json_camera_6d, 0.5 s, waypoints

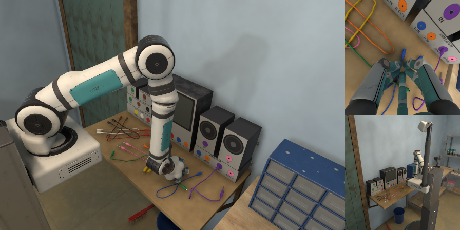R 37 262 1057, 36 33 87, 61 62 -49, 14, tips 0 -15 146, 15 -5 146, 8 12 146, -9 13 146, -14 -5 146. Base. Camera 853, 7 -83 -55
{"arm": {"position": [0.037, 0.262, 1.057], "rotation": [0.706, -0.708, -0.025, 0.609, 0.624, -0.489], "gripper": 0.014, "thumb": [0.000, -0.015, 0.146], "index": [0.015, -0.005, 0.146], "middle": [0.008, 0.012, 0.146], "ring": [-0.009, 0.013, 0.146], "little": [-0.014, -0.005, 0.146]}, "base": [0.000, 0.000, 0.000]}

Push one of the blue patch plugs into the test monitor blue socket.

{"arm": {"position": [0.043, 0.258, 1.066], "rotation": [0.700, -0.714, 0.022, 0.637, 0.611, -0.469], "gripper": 0.015, "thumb": [0.000, -0.016, 0.146], "index": [0.015, -0.005, 0.146], "middle": [0.009, 0.013, 0.146], "ring": [-0.009, 0.013, 0.146], "little": [-0.015, -0.005, 0.146]}, "base": [0.000, 0.000, 0.000]}
